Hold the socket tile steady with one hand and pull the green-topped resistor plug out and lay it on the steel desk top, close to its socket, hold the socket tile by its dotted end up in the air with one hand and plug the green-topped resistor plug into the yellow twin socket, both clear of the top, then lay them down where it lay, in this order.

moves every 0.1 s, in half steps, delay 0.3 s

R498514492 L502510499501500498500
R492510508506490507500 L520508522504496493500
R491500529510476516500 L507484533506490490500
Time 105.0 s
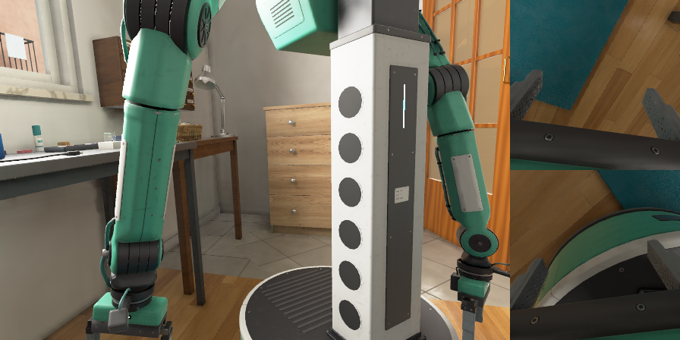C508 R622625400495599490427490432110e611481424 L434603362483598493401483502110e467464350

R487492539512468522500 L502468539505486488500
R484488540512464524500 L505466540507484486500
R486484541514464523500 L504466538507484486500
R486482541514464523500 L502466539507484486500
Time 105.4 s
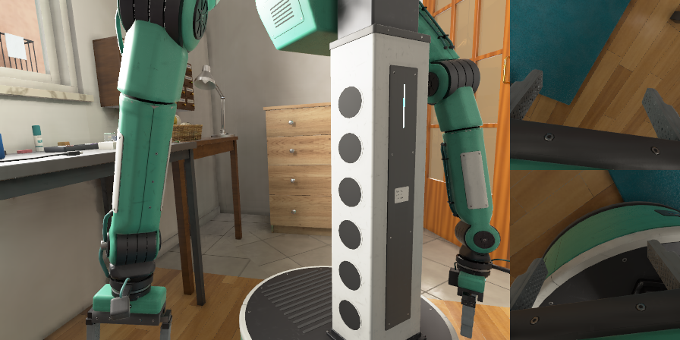C508 R621623406489599493437488423110e614479421 L436599367488599495401488496110e466462348

R487482543512464524500 L500466539507484486500
R487480545512464524500 L501466541507484488500
R489480544512464524500 L503466541505484488500
R489480542512464524500 L502464539505484486500
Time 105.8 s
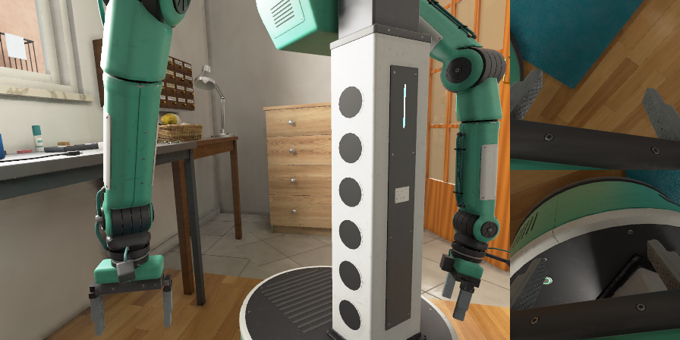C508 R617618416473596497463487408110e626473417 L436590376497600498401497483110e461455345

R489480544512464524500 L500464539507484486500
R489480544512464524500 L501464541507484488500
R487478545512466524500 L500464539507486488500
R485476543514464521500 L500460539508486490500e505478486
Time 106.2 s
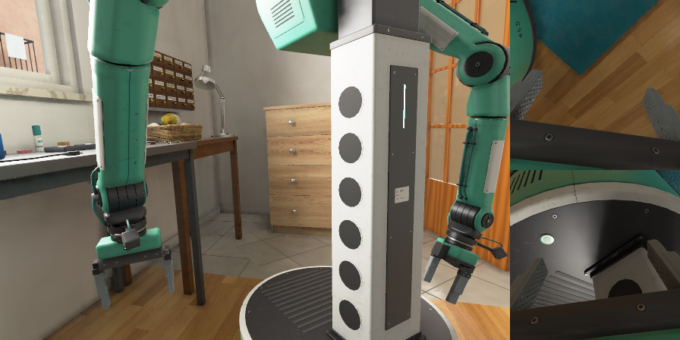C508 R615613426458591496492491401110e637470420 L436580385506600502404506471110e458449342

R480474543514464521500 L500458537510488491500e508476483
R476472544511464520500 L499456535511492493500
R473470545513462517500 L497450536512494493500
R470466541515462517500 L497448536513496494500
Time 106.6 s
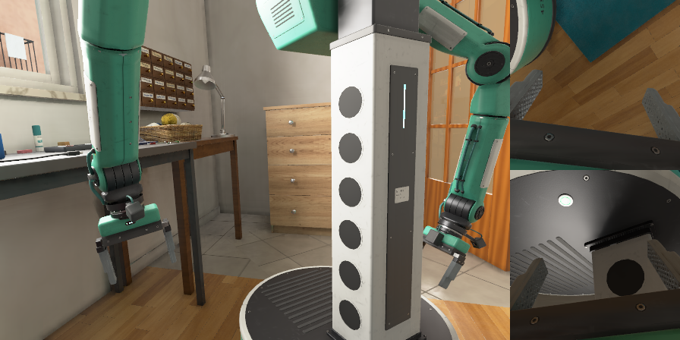C508 R612607435446584490520502402110e646469425 L436570394512599508409514461110e455444340

R466466542514462515500e538502550 L497446534516498498500
R464464543514460515500e537504554 L497444534516498500500e515466479
R464464543514460515500e536506559 L497442534516500500500e550488476
R463464541512460513500e533508562 L496442532516500500500e583512478
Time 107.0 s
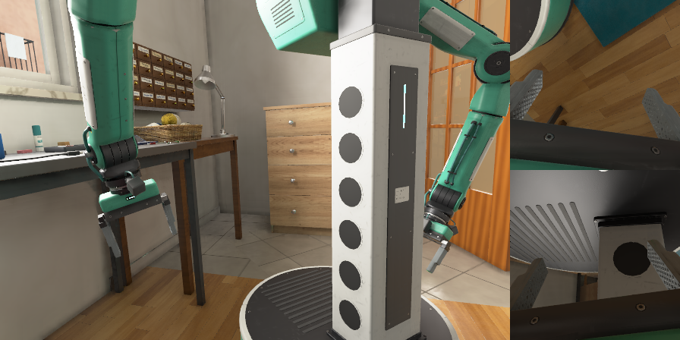C508 R605600445440577482546515412110e655468431 L436558403515597517411521459110e454437337

R464462543514460513500 L496440532518500499500e589520483
R464462543514462515500 L496440532518500499500e578520490
R461462541514462515500 L494442533516500500500e567520495
R458462544514460513500 L492444533516500500500e555518498
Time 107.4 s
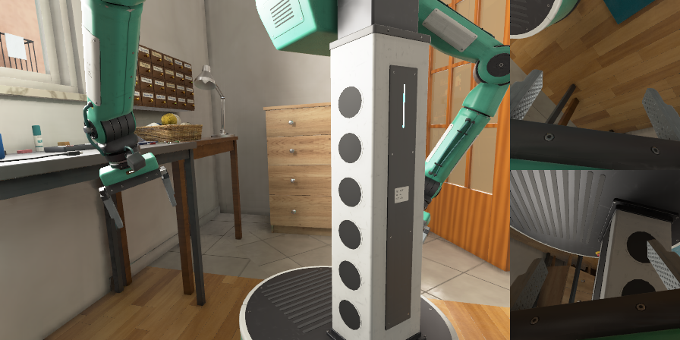C508 R598592453439574472566527430110e662467440 L435546409514595528411524460110e462434333

R457460542516462512500 L493444537517500502500e552522503
R456458543518464514500 L493442537518502504500e562534508
R451456540519464516500 L493442537518504506500e567546517
R447454541521464515500 L495444536518504506500e564554524
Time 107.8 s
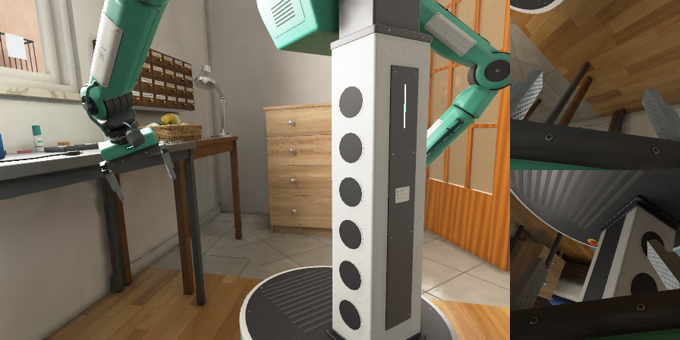C508 R589582465442572461580543459110e666468451 L434530418513590541411529464110e476437331

R445452542523466515500 L494444539518506506500e558560530
R440448541523466515500 L492444539520506507500e552566540
R437446542524468514500 L492446539519506509500e545566546
R435446542525468516500 L493446543519508509500e537572554
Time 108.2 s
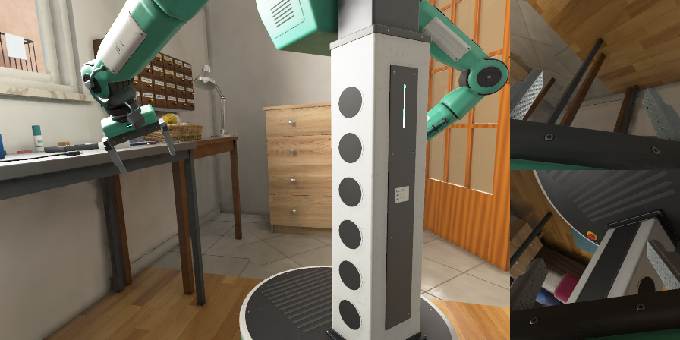C508 R578572474445572457582556489110e668470461 L433516427510585552409529470110e490445334

R430446541526470518500 L491446546519508509500e517560547
R426446542526472518500 L488450547519508507500e492540531
R421442544528474519500 L486452547520510507500e473530522
R413440546528474521500 L484454550521512509500e464530520
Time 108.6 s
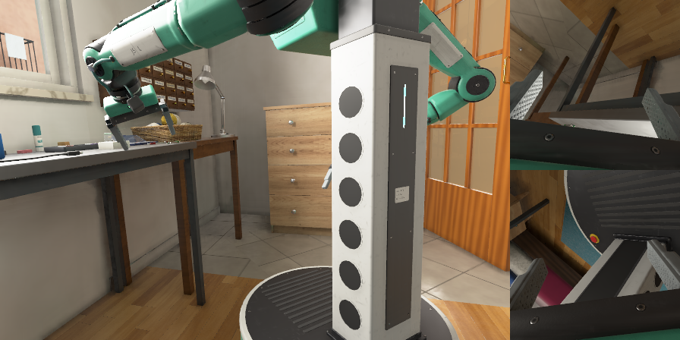C508 R565560484447573457574564520110e666474469 L431502437507577563406526479110e500458343

R409440545528476521500 L481458555519514509500e450534524
R405440546529478523500 L480460555519514507500e439536529
R400438545529480523500 L478464556517514508500e432534531
R398438544529482523500 L475470552514516507500e424532535
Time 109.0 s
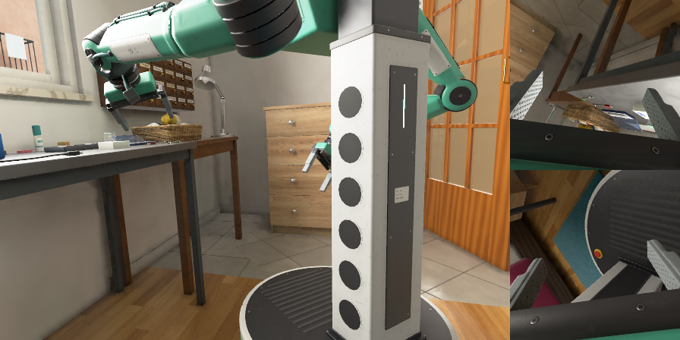C508 R549548493445574461559567544110e659480477 L429492446507569572403522488110e497464347

R395440540527484524500 L474474550512516507500e413530538
R394440539525486524500 L474476548510516506500e405528540
R399440533525486522500 L477478545506516507500
R399438531525488522500 L478480541504518507500
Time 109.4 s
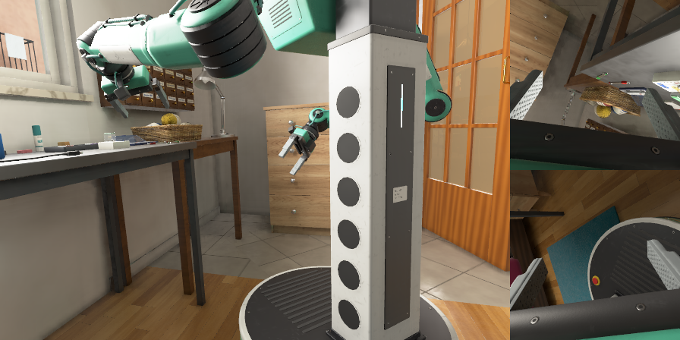C508 R524533505437571469537563569110e647487486 L422483461512559580401516503110e486469352

R398440529523488523500 L473486538502516506500
R391438527522488521500 L465490538499516504500
R388438524524488519500 L456494537497516505500
R385440520524488519500 L451496534493514506500
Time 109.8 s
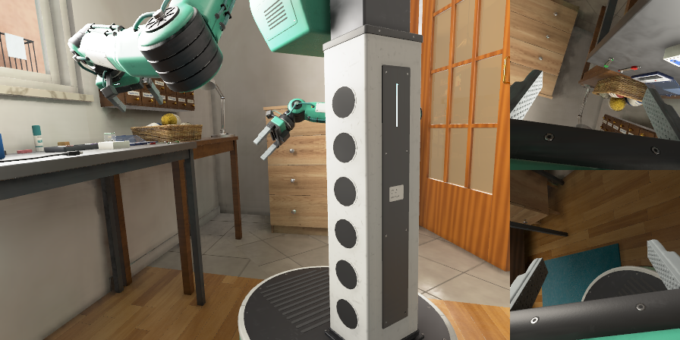C508 R501520514428565475520554582110e631493494 L416478472519557580402511516110e472472357

R388438513521488517500 L450496530491514506500
R391434510521490517497 L453494525489514507497
R396434505523490517500 L452490521490512509500
R401436500523490515497 L450488515488510509496
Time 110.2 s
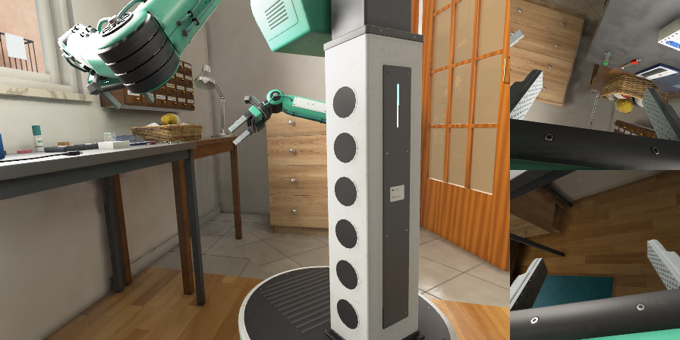C508 R476506520421557478504541591110e610496504 L407476480526561575404508526110e453471363

R405436492522490513500 L447486512486508510500
R406434490522488513495 L445486511486508510495
R407438485522488513500 L442486507486508510500
R409436483522490513495e410458536 L439482506484506510494
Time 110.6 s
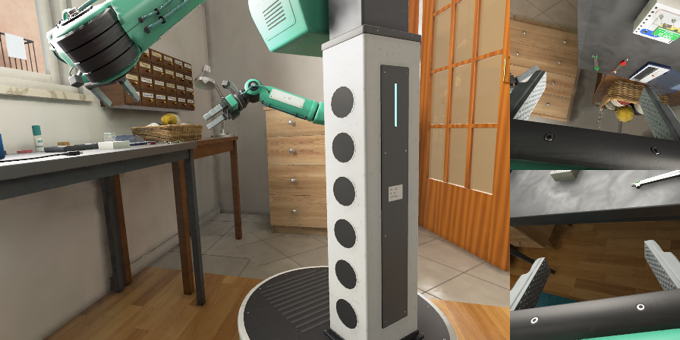C508 R456493522417552481494527596104e589494511 L397474485528568568406505534103e436465369

R412438480522490511500 L439480504484504510500
R414438480522490511500 L442480501484506510500
R436454484515494509500 L460486498488504507500
R474482488 L487496497
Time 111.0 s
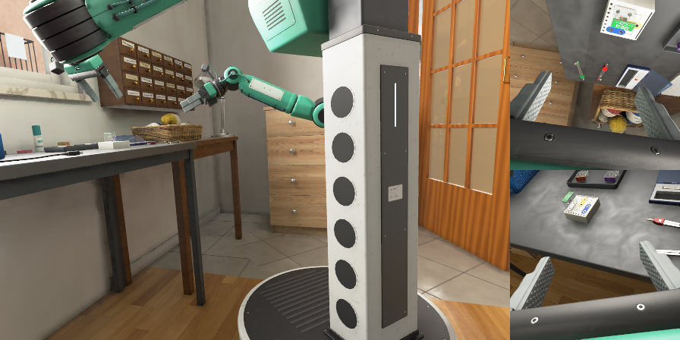C508 R433477519413546482484508598094e569487516 L382470488525579556408501539092e421455374

L501496496502500501500
R505502495502498499500
hold
hold
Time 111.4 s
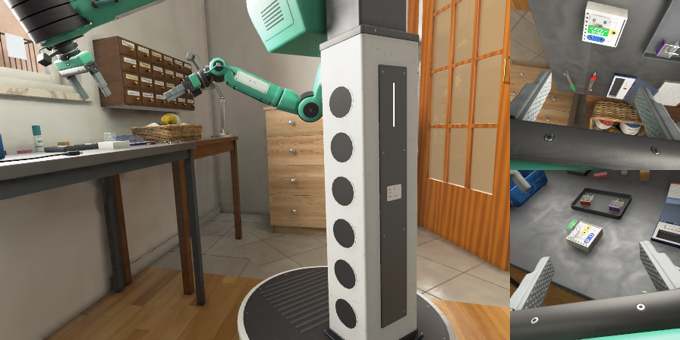C508 R422469518412543482480499598094e557481518 L375469488523585548409502541092e413446378

R497510495500500500500 L491496498e468496550
R496522493e497504519 L493510498e470508549
R498536494e497520519 L497528497e469520546
R500548494e499530521 L499542496e469530546
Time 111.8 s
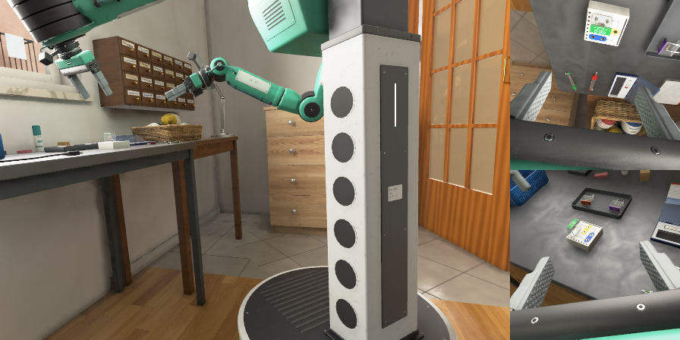C508 R423468518412543482479499598094e557481518 L376468488523585548409501541092e413446377

R500554494e500532523 L501548498e471534545
R500552494e500530523 L501546498e471532545
R500544494e498528523 L503540497e470528543
R500544494e497528521 L503540495e468530544
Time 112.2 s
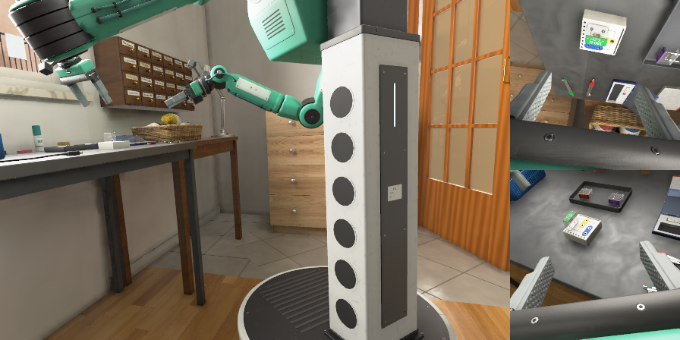C508 R422476518411543482480499598094e557487518 L375476488522584549409500541092e413453378

R500544494e495528522 L503542495e470530543
R498544494e495528522 L501542498e470530543
R498540494e496526524 L503542497e468528544
R500534494e494526524 L503536497e468526542
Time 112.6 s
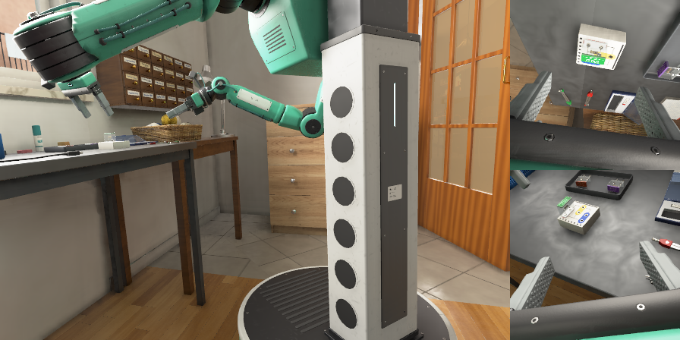C508 R422486518411543482480499598094e557496518 L375485488522584549409500541092e413462378

R500520494e494514522 L505522495e468512542
hold
hold
L503504497
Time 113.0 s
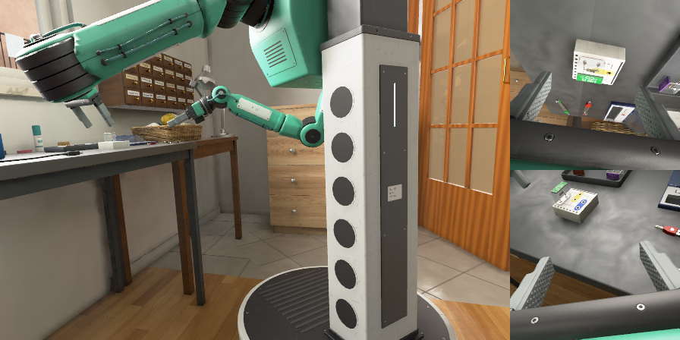C508 R422494518411543482480499598094e557505518 L375492488522584550409500541092e413471379

hold
hold
L509516510
L516530529
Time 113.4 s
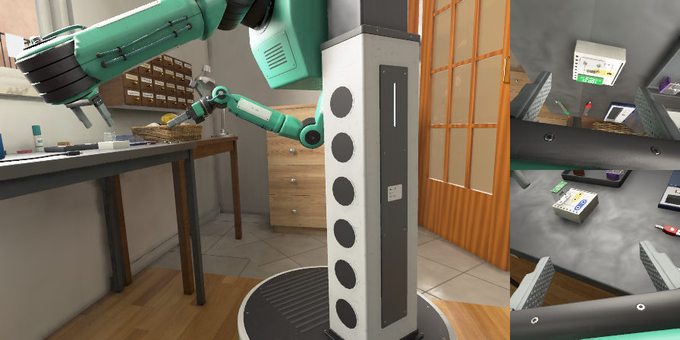C508 R422493518411543482480499598094e557506518 L375492488522584550409500541092e413472378

L519536540501502498500
L519536540
L517536533
L514536523502500499494
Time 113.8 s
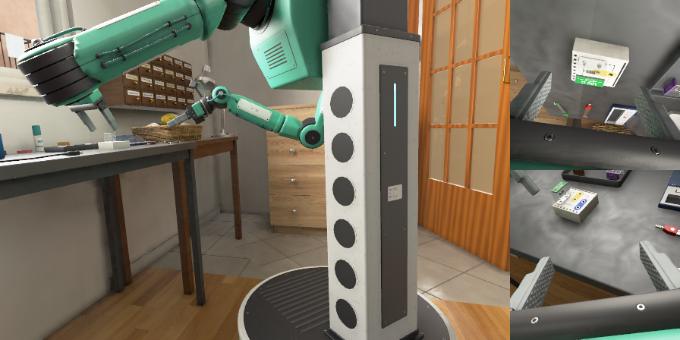C508 R422493518411543482480499598094e557506518 L377496493522584550409500541092e412472380

L509534510
L504532499502500499496
L500532494
L500532492
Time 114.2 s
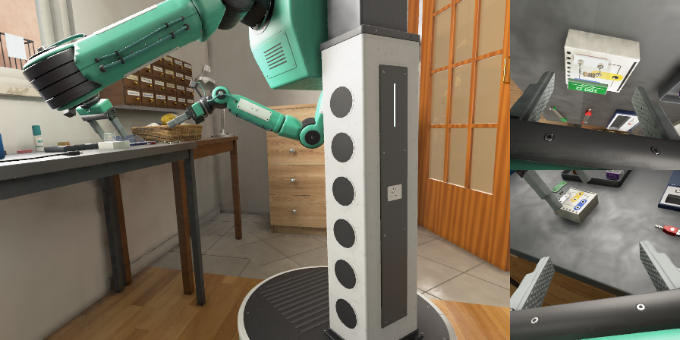C508 R422493518411543482480499598094e557506518 L380503501523584550409500542086e410474385

L502526491
hold
L500506494
L500504494499498498460
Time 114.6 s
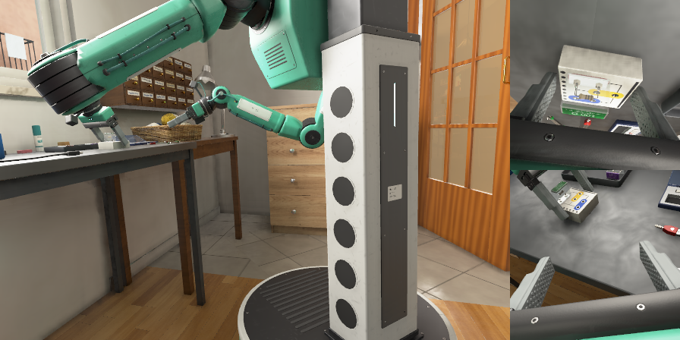C508 R422493518411543482480499598094e557506518 L380508501523584550409500542082e412476386

L500504492499498498460
L500504492500500500490
L500504492502500499490
L502504493502500499490
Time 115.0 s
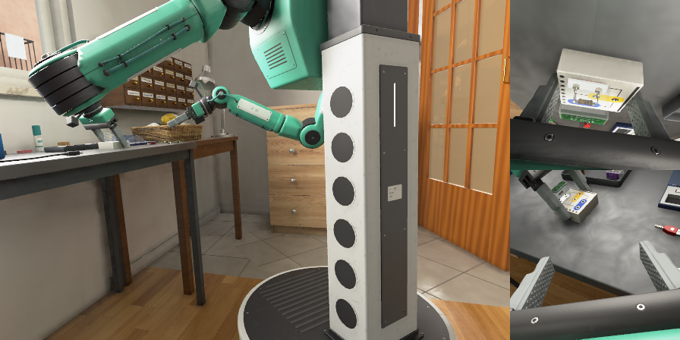C508 R422493518411543482480499598094e557506518 L380509502523584549409501542069e412476386

hold
hold
L505490495500496500500
L511476501499490498500
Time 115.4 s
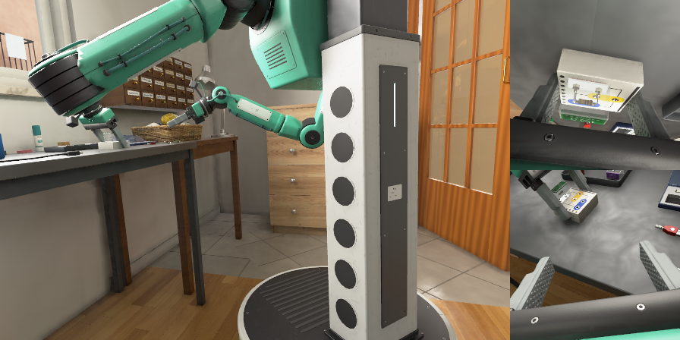C508 R422493518411543482480499598094e557506518 L380509502523584550409500542070e412476386

L526476512501478498500
L539486521502468499500
L546494525502462499500
L546498525502462499500
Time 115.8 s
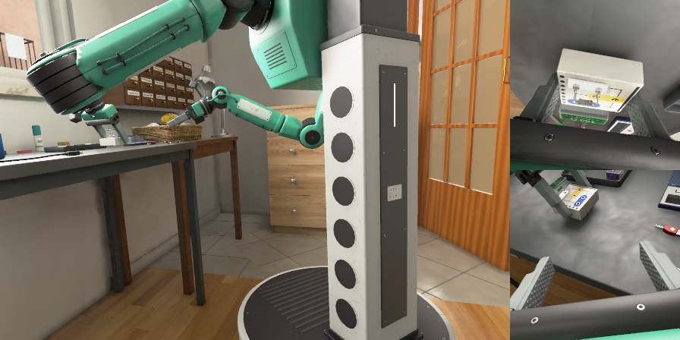C508 R422493518411543482480499598094e557506518 L382505503521584550407501537070e411476386

L546504525500462500500
L542508526500462500500e502546576
L542516524501464498500
L537518521501468498500
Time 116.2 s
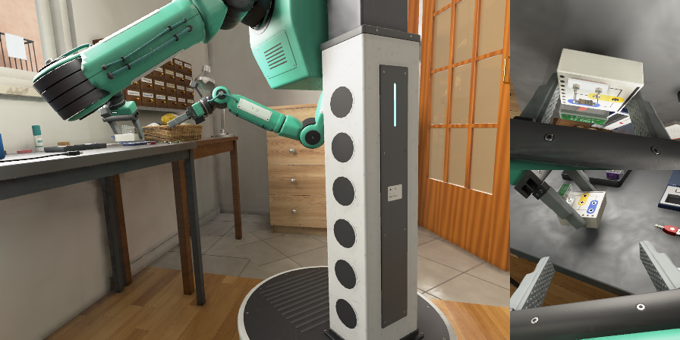C508 R423493518411543482480499598094e557506518 L392503510506584554401500510070e414479385

L528520513502476499500
L518522506502484499500
L506522498
L498520494500498500516
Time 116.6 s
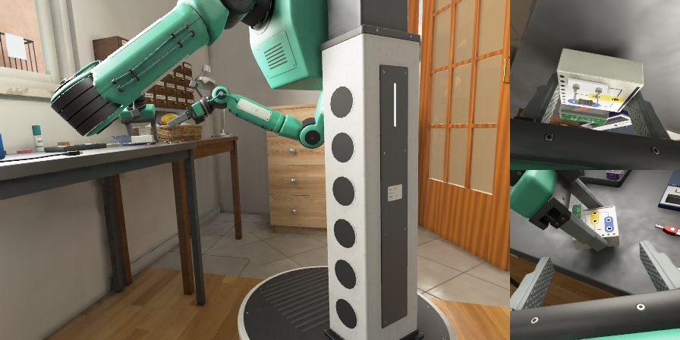C508 R422493518411543482480499598094e557506518 L401505516492584554401500485070e417486391

L498516492
L498510492
hold
L498502492
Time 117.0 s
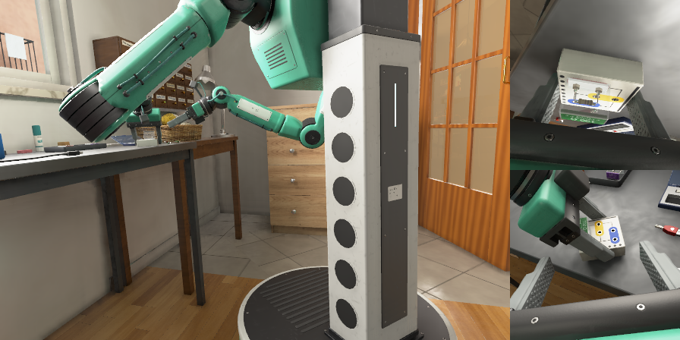C508 R422493518411543482480499598094e557506518 L402509518489584554402500480080e419489392

L498482492
L499464488499498498489
L505464478
L510474466500498500485
